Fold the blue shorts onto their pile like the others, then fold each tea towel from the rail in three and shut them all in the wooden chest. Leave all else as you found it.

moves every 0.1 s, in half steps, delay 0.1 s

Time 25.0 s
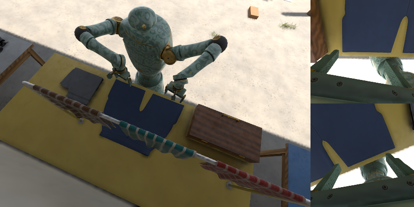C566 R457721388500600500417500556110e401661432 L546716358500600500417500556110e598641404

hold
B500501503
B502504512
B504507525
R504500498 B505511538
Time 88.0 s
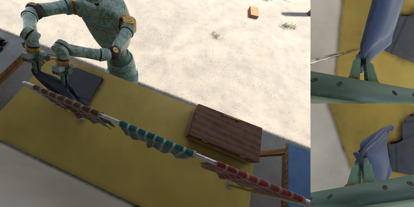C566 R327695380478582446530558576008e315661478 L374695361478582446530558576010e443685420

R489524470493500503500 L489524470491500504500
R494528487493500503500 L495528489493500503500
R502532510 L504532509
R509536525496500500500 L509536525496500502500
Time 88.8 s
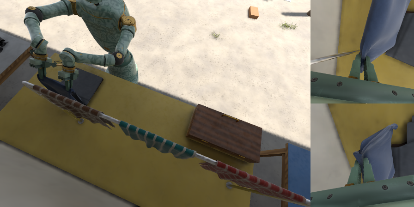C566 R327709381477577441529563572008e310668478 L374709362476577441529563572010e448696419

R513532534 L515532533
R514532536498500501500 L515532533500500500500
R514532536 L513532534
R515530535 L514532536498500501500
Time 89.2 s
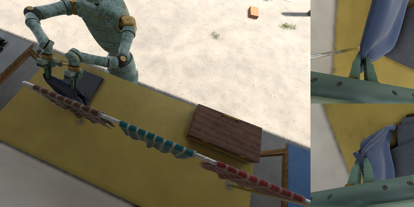C566 R330716388476577440529564571008e305670481 L377716369476577441529564572010e454702418

R514530536 L515530535
R514530537 L516528537
R513526534 L514526536
R511520530 L511522530
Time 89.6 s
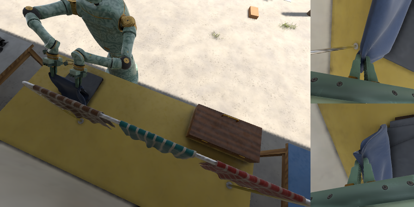C566 R333723395476577441529564571008e301671483 L380722376476576440528564571010e459707419

R511514524 L510516522
R508510518498500501500 L507510516
L505504511
hold
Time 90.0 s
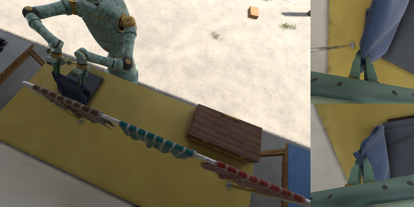C566 R335726399476576440529564571008e300672484 L382726380476577441528564571009e462709419

R501498502
R501498502 L500498500
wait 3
R502502505 L502502505
R505508511 L506508513
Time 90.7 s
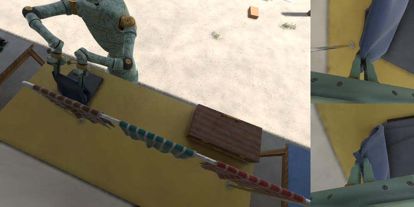C566 R335726399476576440529564571008e300672485 L382726380476577441528564571009e462710419

R507516521 L509514520498500501500
R510520526 L511518524
R512524532498500501500 L513524529
R514526536 L514528536497500499500
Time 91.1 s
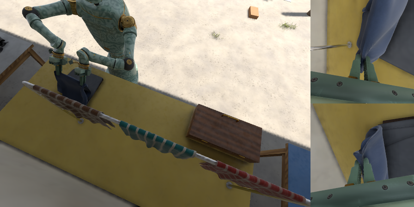C566 R336729403476576440529565571008e299673485 L383729384475576440528565571009e465712420

R514528537498500501500 L514530537
R514530537 L516528537
R516530537 L516528537498500501500
R514528537498500501500 L514530537
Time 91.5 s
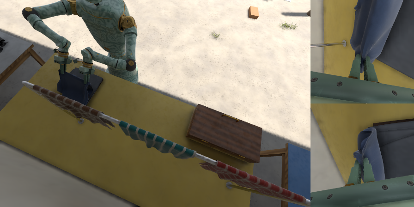C566 R339735410476575439528566570008e297675486 L386735391476575439528566570009e468715421

R514528537 L514528537
R514528536498500501500 L514528537500500500500
R514528537 L516526537498500501500
R514526537498500501500 L516528537
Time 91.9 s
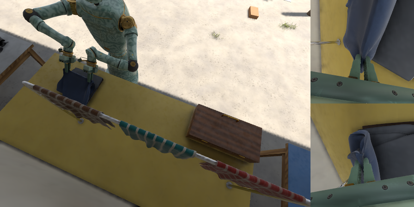C566 R342741418476575438528567569008e296677486 L389741398475575438528567569009e472719423

R515526539 L515528539498500501500
R517528538498500501500e517486488 L515526539
R517528538496500502500e532460479 L515526539498500501500
R516524537e544442476 L516526537498500501500
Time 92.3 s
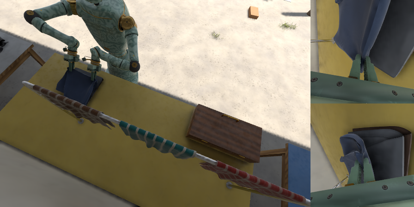C566 R345747425475574437528568568008e298678485 L392747406475574437528568568009e475723425

R512524536499502503500e554440474 L515524533
R509518531e559444476 L511518530498500501500
R509516525e550458480 L510514526
R505510517500500500500e536472486 L508510518498498501500
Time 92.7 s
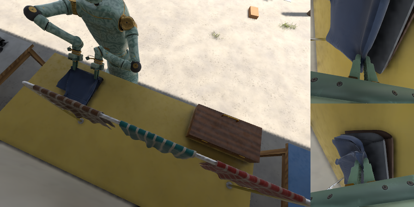C566 R348752432474572436527569567008e308666480 L395752413474573436527569567009e477727428

R502506510e516486497 L504506509
hold
hold
hold
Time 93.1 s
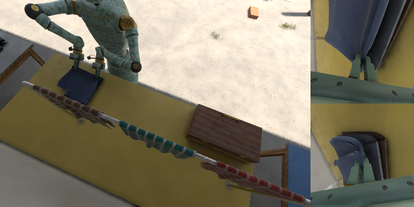C566 R348754434474572436527569567008e313663478 L396754415474572435526570567010e477729429

hold
R501498502
hold
R502500505e510494498 L502500504
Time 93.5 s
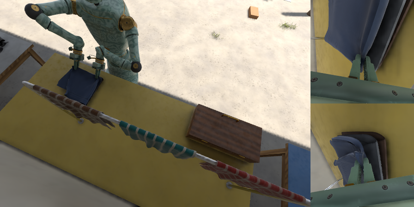C566 R349754434474572436527569567008e313663478 L396754415474572436526569567010e477729429

R505504511e519488494 L504504509
R503504512e525488493 L506506513
R501502508
hold
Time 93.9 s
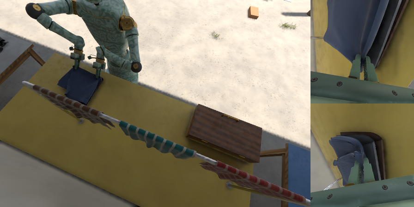C566 R349755436474572435527570567008e316661477 L397755417474572435526570567010e478730429

hold
hold
R501498502500500500510 L501498502500500500510
R501500502500500500509 L501498502500502500507
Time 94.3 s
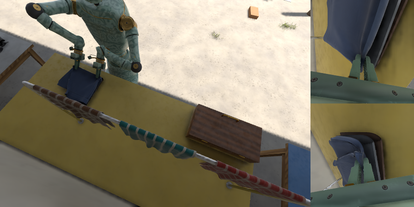C566 R349755436474572436527569567009e316661477 L397755417474572435526569567012e477730429

hold
L500500500500500500500
hold
hold
hold
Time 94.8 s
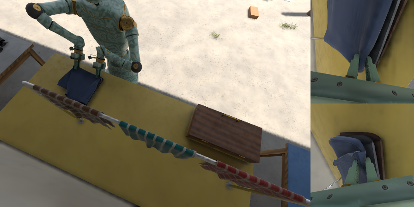C566 R349755436474572436527569567017e316661477 L396755417474572436527569567017e478730429

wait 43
R500498500500500500508 L501498502500500500508
hold
hold
hold
R501498502500500500509 L500500500500500500509
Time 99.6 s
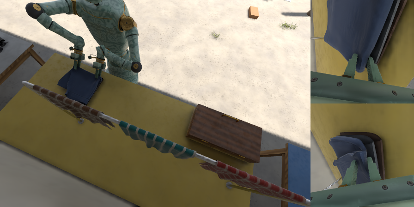C566 R349755436474572436527569567025e316661477 L397755417474572436527569567025e478730429

hold
hold
hold
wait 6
R503496507 L504494509
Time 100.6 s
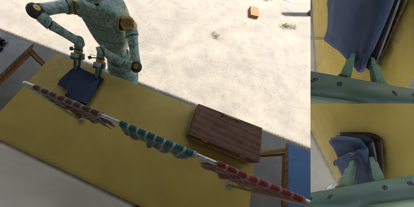C566 R349755436475572436527569567034e316661477 L396755417474572436527569567033e478730429

R505490517 L507488516502500499503
R510480526502500499500 L509480525
R511472530505500498506 L510472528504500498505
R510464522510500498500 L508462523507500497500
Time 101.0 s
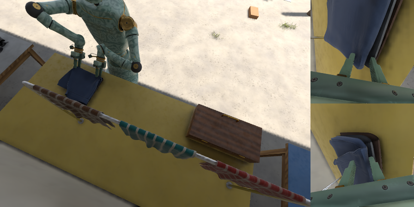C566 R350753439475573436527569567034e316659478 L398753420474573436527569567036e477730429

R506458515512500497514 L506456515513500494507
R502452510515500494500 L503452507516500493500e483436466
R501450508518500492524 L502450505518498492510e485412461
R502448504521500493500 L501448502518498492500e487412466
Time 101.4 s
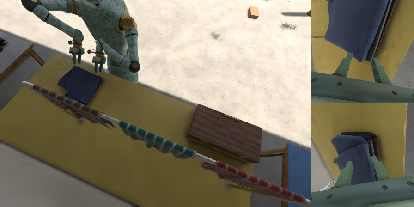C566 R352746442476577441529564572046e313652484 L399746423476577441529563572048e474723425

R502450499519500494510 L500448500520498491511e489426476
R499450494518500492500 L498450495521500493500e493440484
R495452489518500492508 L495450489519500494508e492446488
R494456485518500492500 L494456485517500495500e496456491
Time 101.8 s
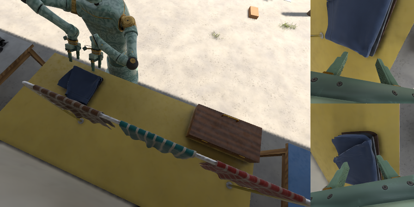C566 R352734442481587454532550580068e308646493 L399734423482587454532550580069e472707419

R495462485515500494504 L494460485515500494503e490464493
R496470486511500495500 L494470487511500495500e491476495
R496478491507500497500 L496478491507500497500
hold
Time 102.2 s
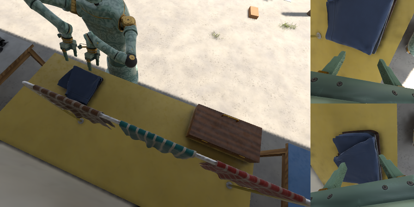C566 R351726439486592463534539585080e305644497 L398726420486592463534539585080e470699418

R499496498 L500496500
L500500500500500500500
hold
hold
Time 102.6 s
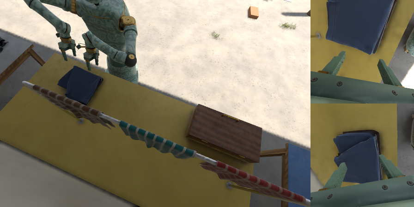C566 R350725438487593465534538586080e305644497 L397724419486593465535538586080e470698418

hold
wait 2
L503500501
hold
hold
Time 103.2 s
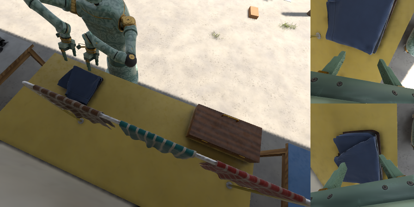C566 R350725438487593465534538586080e305644497 L398725419486593465535538586080e470698418

hold
L503496492496500502500
L508492483491500504500
L516488473484500507500
L519484463477500508500
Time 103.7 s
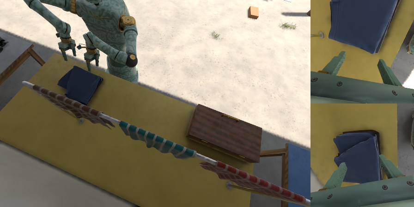C566 R350725438487593465534538586080e305644497 L399724417484591461534542584080e471699418

L521482454474500510500
L522480451473500512500
L524480450469500514500e534554518
L525478452468500512500e529560520
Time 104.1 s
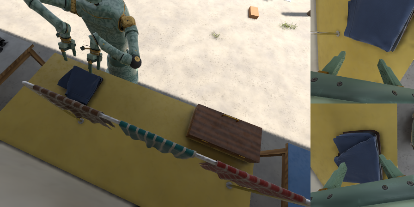C566 R350725438487593465534538586080e305644497 L403720407477580445530559575080e478704420

L522480455468500512500
L520480456468500512500
L517480460468500512500
L514480463468500512497
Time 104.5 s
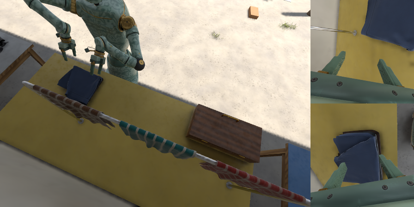C566 R350725438487593465534538586080e305644497 L408716397471564429524577559080e484717424

L515482465468500512497
L513482466466500513500
L514482468466498513500
L512482468467498515500
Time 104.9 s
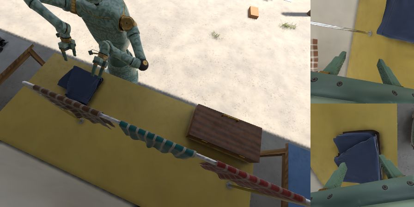C566 R350725438487593465534538586080e305644497 L410712390466543416516590540077e491723430

L513482470469500514500
L512482473468500512497
L511482475468500512500
L509482476468500512500
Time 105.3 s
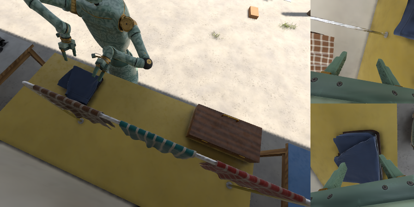C566 R350725438487593465534538586080e305644497 L413709384464523410508597522074e499725435

L510482478468500512500
L509484481468500512497
L507486486470500511500
L504488489474500511500
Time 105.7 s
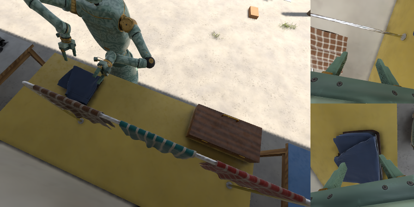C566 R350725438487593465534538586080e305644497 L415705379463497407499600497071e504726439

L503492492482500508500
L501494497486502504500
L502496499492502501500
L500498500496500502500
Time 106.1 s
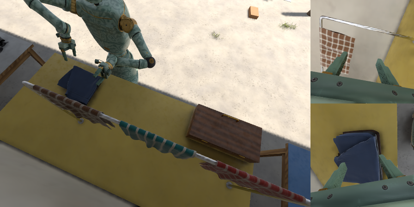C566 R350725438487593465534538586080e305644497 L415704378463483409494599484071e505728441

L500498500
hold
L501498502
hold
L501498502
hold
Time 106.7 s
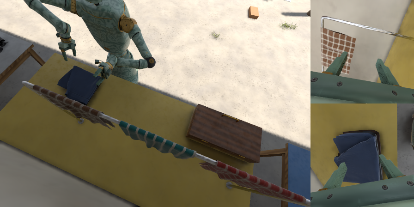C566 R350725438487593465534538586080e305644497 L415704378463482409494598484071e505728441

L501496502
hold
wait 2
R501500502502502499500
R507502501501502493500e500500500
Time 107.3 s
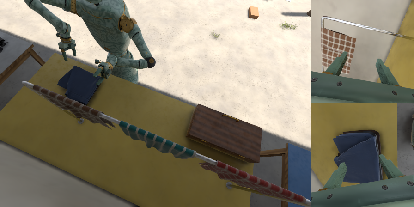C566 R350725438487593465534538586080e305644497 L415704378463482409494598484071e505728441

R518506501502504484500 L500500500
R529508500500508471500e485512505
R540510497502512460500e477522503
R552508494502516446500e469532505
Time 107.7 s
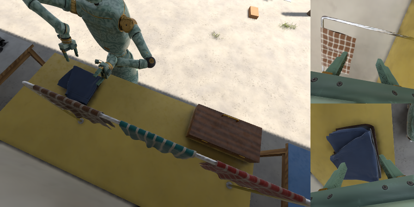C566 R355726438499594466543531585080e304646497 L415704378463483409494598484071e505728441

R561500488502520436500e462538508
R563488483502528427500e457544512
R560472473505534417500e456548515
R551456462504540411500e455554518
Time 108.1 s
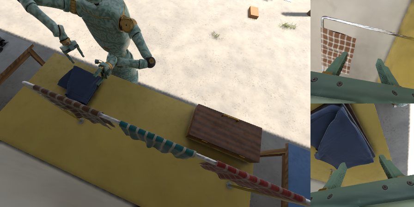C566 R367726435536587465566503575080e297653499 L415704378463482409494598484071e505728441

R532440449504548404500e453558523
R504428439503554403500e454560529
R471420430502560401500e456562533
R437420423501562403500
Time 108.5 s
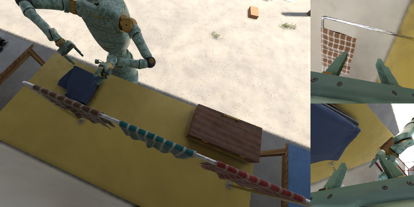C566 R371713424568551447573453549080e288663503 L415704378463482409494598484071e505728441

R402426423500564406500
R375440431498566411500
R355456444497566420500
R343472458497564429500e479540538
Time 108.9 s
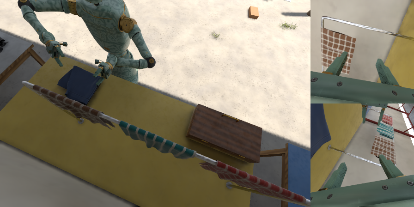C566 R350700409556508417544413521080e280676511 L415704378463482409494598484071e505728441

R344486473495558439500e483536536
R353498489494552448500e485532535
R373504500495546459500e489526529
R396508507495538469500e494520520
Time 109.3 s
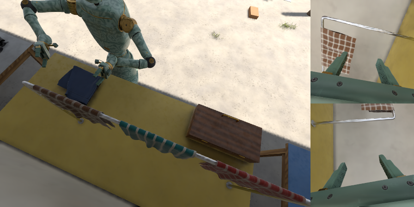C566 R319698405519490402511401513080e276683518 L415704378463483409494598484071e505728441

R424508507496528480500e496512515
R455504507497516488500
R480502504499508494500
hold
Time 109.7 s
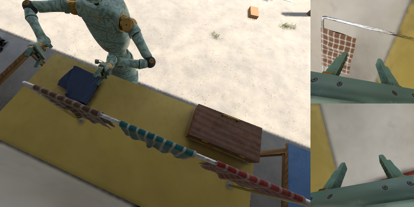C566 R306699406501486401500401514080e275686522 L415704378463482409494598484071e505728441

hold
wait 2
R500500500 L501500502
Re503494497 Le500494504
Re505488496 Le500488511
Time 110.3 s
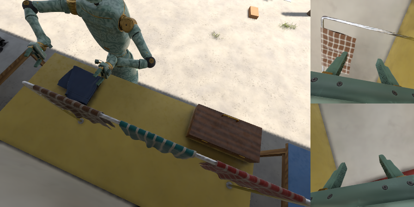C566 R306699406500486401500401514080e275686522 L415704378463482409494598484071e505728441

R503500501e507484497 L501500502e499482513
Re507484497 Le500478515
R500502500e509482496 L500502500e498476516
Re511480495 Le499474518
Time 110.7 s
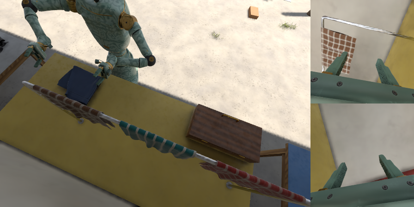C566 R306699406500486401500401514080e276683522 L415704378463482409493598483071e505725444

Re511478495 Le497472519
Re513478494 L501502502e497470519
Re513478494 Le497470519
Re513478494 Le497470517
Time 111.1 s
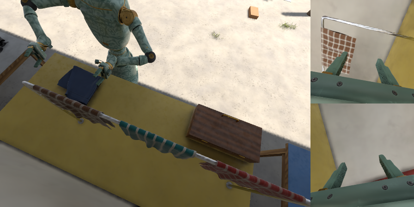C566 R306699406500486401500401514080e279679521 L415704378463482409493598483071e505719447

Re513478494 L501498502e497470517
R500500500e513478494 Le497470517
Re513480494 Le494472516
R501498502e511482495 Le495474513
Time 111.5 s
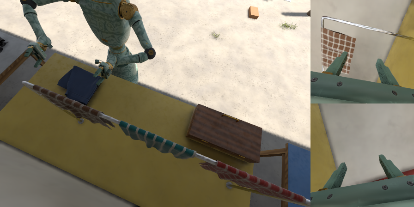C566 R306699406500486401500401514080e281674520 L415704378463482409493598484071e504713451

Re509484496 Le496480511
Re507488497 L501498502e497484508
R500498500 L501496502e498488505
hold
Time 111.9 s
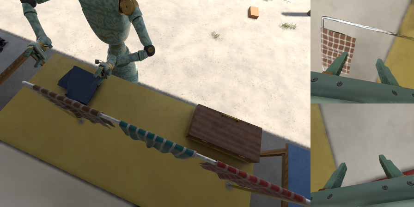C566 R306699406500486401500401514080e284671519 L415704378463482409493598484071e503708453

L500498500
hold
hold
hold
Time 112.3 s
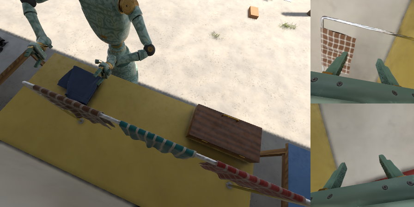C566 R306699406500486401500401514080e284671519 L415704378463483409493598484071e503707453

hold
R507496506498504501500 L494496507
R517496510496508502495 L488492512498500501497
R530494517496512500500 L478488520
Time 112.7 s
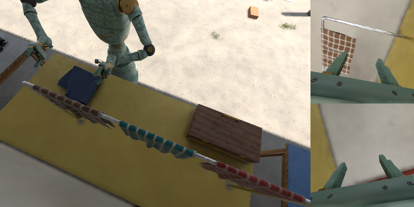C566 R307699406499485401501401515080e284671519 L414703378463482409493598484071e502708453

R538492522494518501495 L470486526496500502497
R545492528494522501500 L464482531495500502500
R551492532492524501495 L459482536495500502500
R554490533492526501500e521536478 L457480537495500502500
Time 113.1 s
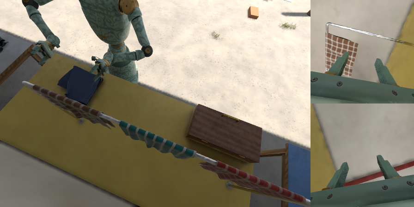C566 R315698411486482403503402518065e285675518 L408700384464479409492598481065e498711454

R554490533492526501496e527540473 L457480537495502502496
R551492530492522501500 L460482533494502501500
R544494526494520501500 L465484531
R533494520494516501500 L473488523496500502500
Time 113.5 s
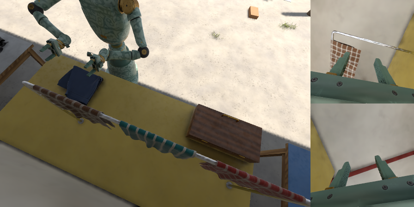C566 R326696418470476408508403522061e290683513 L399697391464476410491597477061e491714454

R522494514496512502500 L482490514
R510496509 L492496508
L497496503e499496494
hold
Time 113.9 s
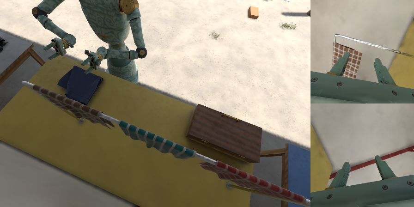C566 R330696420464475410510403523061e294689510 L396696393464474410490597476061e487716455

R500498500
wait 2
B500501500
B500503500
B501507500
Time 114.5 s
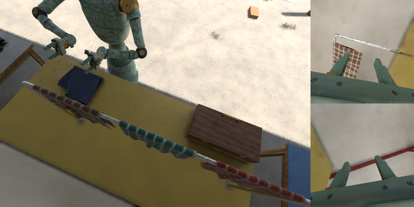C566 R330696420464474410510403523061e294690510 L396695393464474410490597476061e487716454

L503500501 B502512500
B502516500
B502519500
B503523500
